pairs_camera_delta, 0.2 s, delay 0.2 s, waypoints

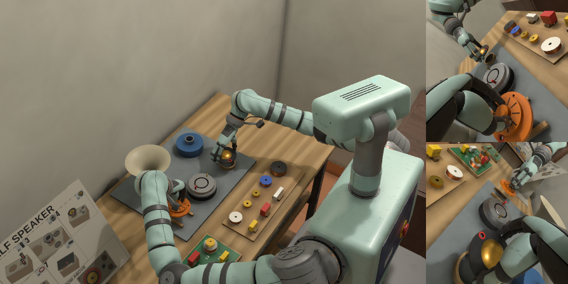R 44 44 1619, 0 72 69, -72 48 -50, 73, tips 13 -3 105, 18 82 105, 3 83 105. L -108 188 1451, 1 72 70, -50 61 -62, 17, tips 13 -23 104, 17 -52 105, 3 -53 105. Base. Camera 1236, -1 -72 -70

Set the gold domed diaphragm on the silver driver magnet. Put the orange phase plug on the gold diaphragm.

R: position x=-51 y=+27 z=-67 rotation rx=+0.4 ry=+27.5 rz=+26.8 grip=-15 thumb thumb_x=+1 thumb_y=+23 thumb_z=+1 index index_x=-1 index_y=-14 index_z=+1 middle middle_x=+0 middle_y=-8 middle_z=+0 | L: position x=+0 y=-6 z=-6 rotation rx=+0.3 ry=-0.2 rz=-0.3 grip=-14 thumb thumb_x=+1 thumb_y=-18 thumb_z=-6 index index_x=+0 index_y=+12 index_z=-4 middle middle_x=+0 middle_y=+5 middle_z=-2 | base forward=+0 left=+0 turn_left=+0.0
